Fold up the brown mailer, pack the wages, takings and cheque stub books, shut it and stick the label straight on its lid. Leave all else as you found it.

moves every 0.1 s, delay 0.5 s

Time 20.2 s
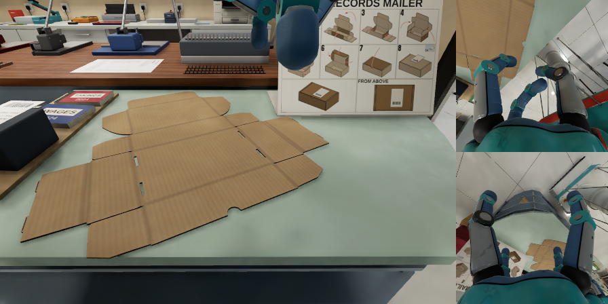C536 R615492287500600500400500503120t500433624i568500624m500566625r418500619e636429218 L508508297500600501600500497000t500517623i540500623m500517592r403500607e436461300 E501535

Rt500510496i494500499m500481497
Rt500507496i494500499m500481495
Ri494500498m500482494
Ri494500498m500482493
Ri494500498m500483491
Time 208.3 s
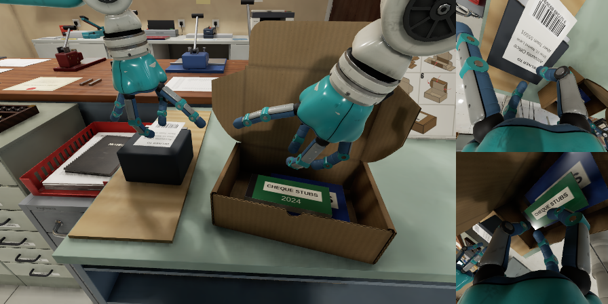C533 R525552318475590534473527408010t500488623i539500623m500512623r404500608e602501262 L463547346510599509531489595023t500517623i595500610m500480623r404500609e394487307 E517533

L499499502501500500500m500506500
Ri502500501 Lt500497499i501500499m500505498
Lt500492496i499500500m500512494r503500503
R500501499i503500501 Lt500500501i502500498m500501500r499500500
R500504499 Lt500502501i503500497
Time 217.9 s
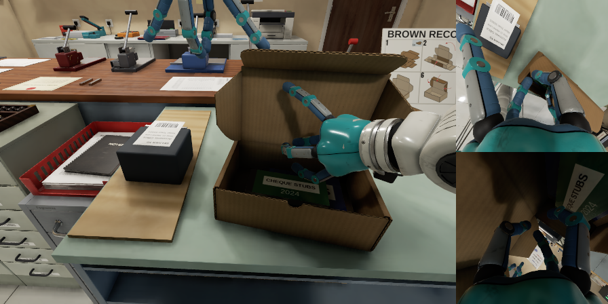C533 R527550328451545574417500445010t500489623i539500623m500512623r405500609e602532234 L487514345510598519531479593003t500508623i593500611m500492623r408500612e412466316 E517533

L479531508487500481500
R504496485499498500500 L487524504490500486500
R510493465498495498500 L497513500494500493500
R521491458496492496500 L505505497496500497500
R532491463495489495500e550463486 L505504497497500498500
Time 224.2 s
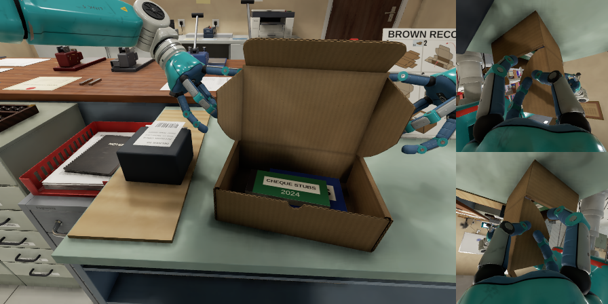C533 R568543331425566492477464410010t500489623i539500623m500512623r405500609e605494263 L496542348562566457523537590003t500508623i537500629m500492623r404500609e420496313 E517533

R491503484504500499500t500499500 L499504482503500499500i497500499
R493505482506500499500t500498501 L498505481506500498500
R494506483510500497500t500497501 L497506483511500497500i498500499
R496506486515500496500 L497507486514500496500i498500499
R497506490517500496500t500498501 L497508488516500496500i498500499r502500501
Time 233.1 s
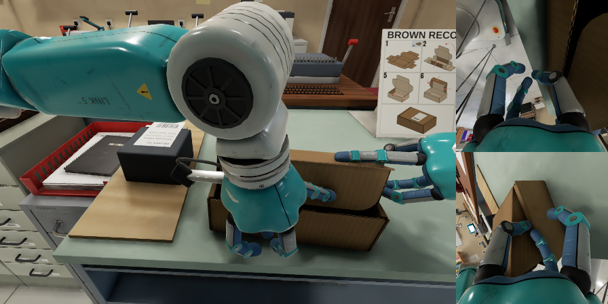C533 R557557316451566557487559421004t500488623i539500623m500506620r405500608e629505231 L514561293523597511457500590003t500508623i524500624m500492623r406500610e433513306 E517533

R500497497515500497500m500506502e488527476 L499503498
R500498497514500497500m500506502 L499502498
R500499498509500498500m500505502e490517484 L500501499
Rm500504502
Rm500502501
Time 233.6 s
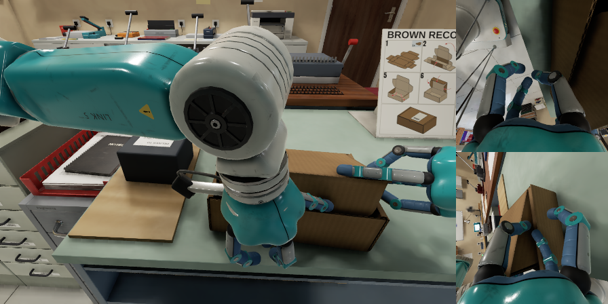C533 R557556315454548574490581442008t500488623i539500623m500510622r405500609e626518218 L514565292523597511457500590003t500508623i524500624m500492623r406500611e432515305 E517533

hold
R501501499500500499500
R502502497495502498500e498503498 L499498499
R503503494489505498500m500499499 L498497497
R504504493486507497500m500498499e495505500 L497496495
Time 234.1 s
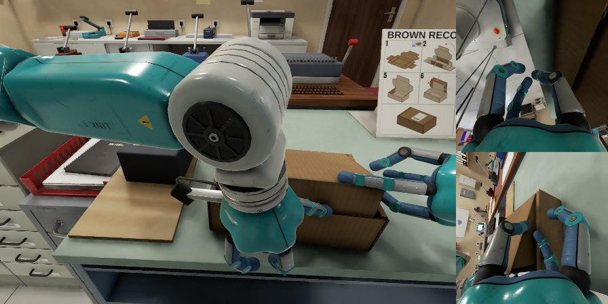C533 R557555315455539580492588453011t500488623i539500623m500513623r405500609e622525212 L514566291523597511456500590003t500508623i524500624m500492623r407500611e432516305 E517533

R504504493486507497500m500498500e496503504 L497496494
R503505494487505498500m500499500 L495495494
R502508495487503498500m500500501 L492493495
R501507495489502498500m500501500 L492493496
hold
hold
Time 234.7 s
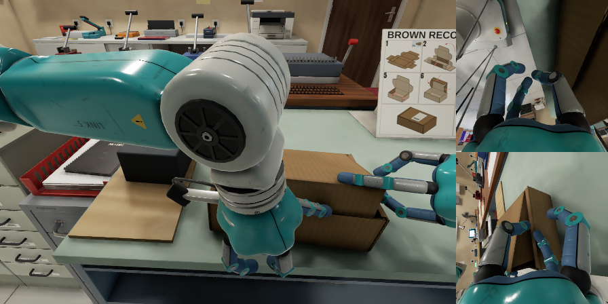C533 R559557312463555575489577438009t500488623i539500623m500511623r404500608e621527212 L513565289523597512456500590003t500508623i524500624m500492623r406500610e432516305 E517533

R501506496490502499500 L494494495
R502512493480504498500 L487488492
R502511495481503499500 L483487496500501499500
R501509497486501501500 L483488501
R500508498489500501500 L484488504500500500500
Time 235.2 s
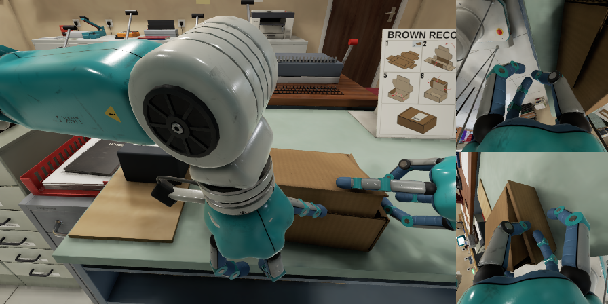C533 R560560310467566567488567427010t500488623i539500623m500511623r403500607e621525216 L510563288523597511456500590003t500508623i524500624m500492623r406500610e430515305 E517533

R500507498490500501500 L484487504
R500507499492500501500 L484487504
R500507500494500501500 L483488504
R500506500 L483488504
R500505500 L485489504
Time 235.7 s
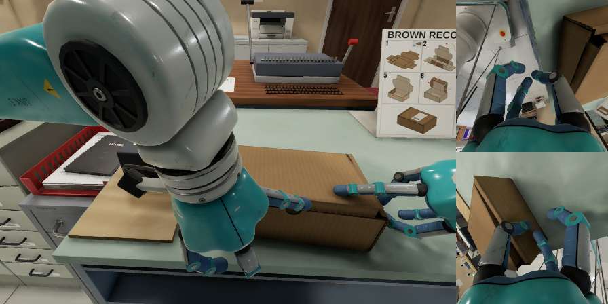C533 R561566307469584545485543411010t500488623i539500623m500512623r403500607e621522224 L502557287523597511456500590003t500508623i524500624m500492623r406500610e422513306 E517533

R501504499500500499500 L491492502
hold
R500500500
hold
hold
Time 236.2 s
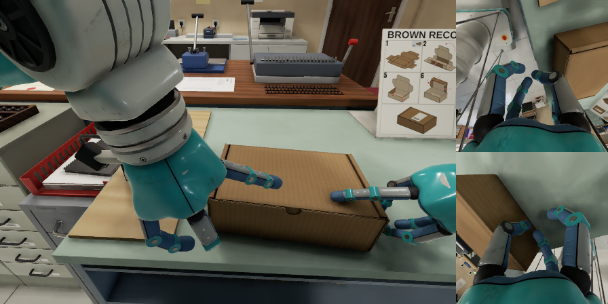C533 R561570307467587538484534407010t500488623i539500623m500512623r403500607e620522226 L493550289523597511456500590003t500508623i524500624m500492623r406500610e413508307 E517533

hold
L500499500
L500500500
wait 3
Lt500506499i496500501m500496500r503500502
Li491500497r508500506
Lt500506499m500496500r508500506
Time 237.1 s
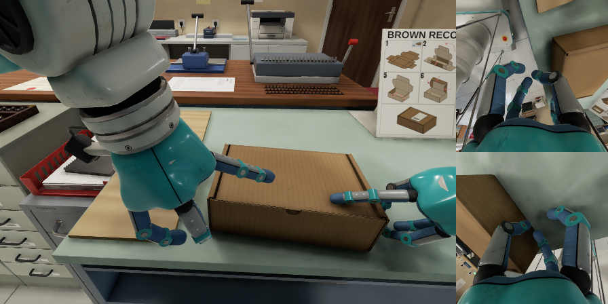C533 R561571307467587537485534407010t500488623i539500623m500512623r403500607e619522226 L492550290523597511456500590003t500508623i524500624m500492623r406500610e412508307 E517533

Lt500507500i491500496m500496500r509500506
Lt500509501i491500496m500496500r509500505
Lt500509502i492500496m500496500r507500504
Lt500506501i492500495m500496500r506500503
Li492500495m500496499r506500503
Li492500495m500496500
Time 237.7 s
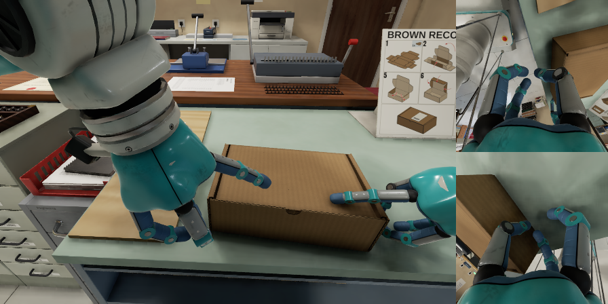C533 R561571307467587537484534407010t500488623i539500623m500512623r403500607e619522226 L492550290523597511456500590015t500516622i515500621m500488623r414500617e412508307 E517533

Li493500495m500495500r504500501
Li493500494m500494501r503500501
Li493500494m500494501r503500501
R500495500 L499497502500499501500i488500487r507500501
R500477500 L497489512499492508500i488500487r506500501
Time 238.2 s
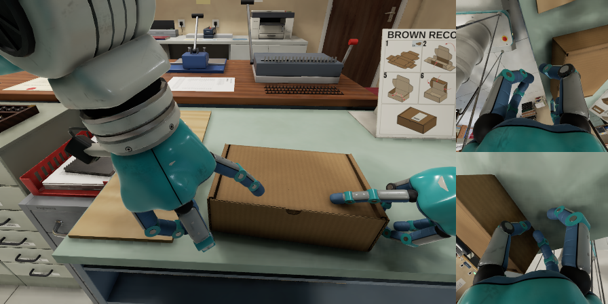C533 R561571307467587537484534407010t500488623i539500623m500512623r403500607e619522226 L492550290523597511456500590030t500525623i502500613m500482622r424500622e412508307 E517533

R499457501500501500500 L494482524498485515500i490500487m500499500r506500501e520480514
R497448505499503503500 L490481532498481519500i494500489r507500501e519474516
R494449510497506507500 L485484536499479520500i497500491r507500500e516463517
R491456517496510511500 L480488542501480520500i499500493r506500500e510455516
R489463523495514515500 L476490547502481519500r506500500e506451513
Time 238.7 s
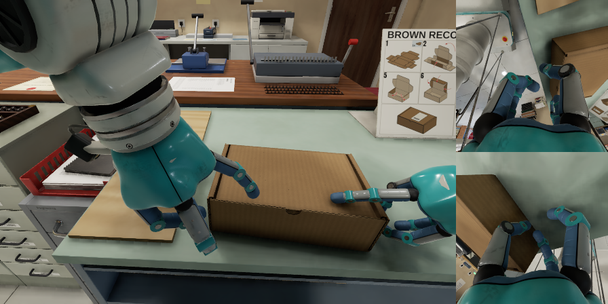C533 R561564307468587538484534407010t500488623i539500623m500512623r404500608e620521227 L491547293515598512449497586036t500525623i487500599m500475623r432500624e414506308 E517533

R487472527493517517500 L473491550503481518500r506500499e505455509
R487481527493517518500 L472492549504483516500r506500499e505464505
R487487528494517518500 L471494550505486515500e506473503
R488492526494516517500 L473495546505488513500e508477502
R492495515496510510500 L483497528503493508500e506486501
